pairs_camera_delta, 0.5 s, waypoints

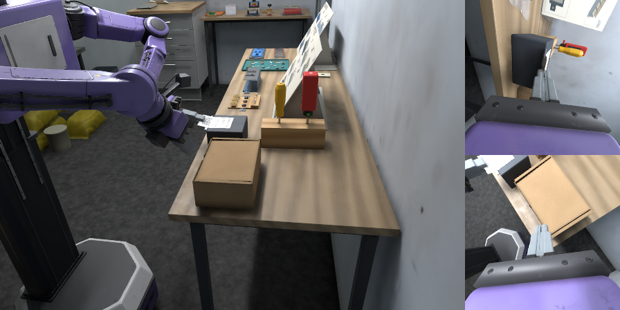R -101 -20 778, 35 45 82, 84 24 -49, 1. L -100 -110 1079, 97 25 -4, 19 -83 -53, 0. Base. Camera 530, -5 -86 -51

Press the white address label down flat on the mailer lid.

R: grip=+5 | L: position x=-1 y=+1 z=+0 rotation rx=+0.2 ry=+0.0 rz=+0.2 grip=+2 | base forward=+0 left=+0 turn_left=+0.0
